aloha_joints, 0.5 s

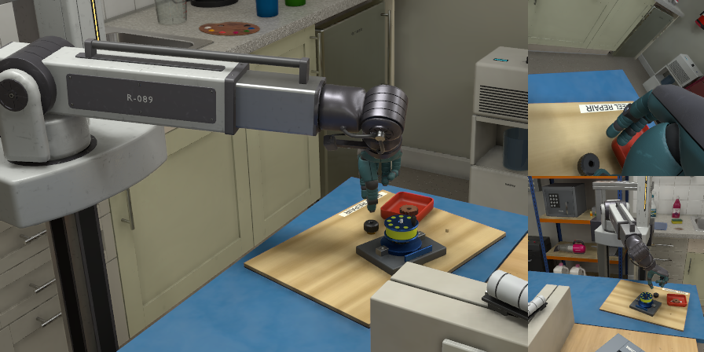R joints -25 86 111 36 -93 -102, 504 333 79, 1 0 -100, -60 80 -1, 36, tips 15 22 122, 23 73 123, 6 73 123, -9 31 78, -18 32 70. Torso joints 705. Camera 1248 -819 751, -59 69 -41, 77 63 -6
[-0.442, 1.495, 0.111, 0.627, -1.627, -1.781, 0.38, 0.015, 0.022, 0.122, 0.023, 0.073, 0.123, 0.006, 0.073, 0.123, -0.009, 0.031, 0.078, -0.018, 0.032, 0.070, 0.705]

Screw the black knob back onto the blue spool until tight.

[-0.443, 1.425, 0.116, 0.626, -1.569, -1.822, 0.32, 0.015, 0.026, 0.122, 0.024, 0.069, 0.123, 0.006, 0.069, 0.123, -0.010, 0.031, 0.078, -0.018, 0.032, 0.071, 0.705]
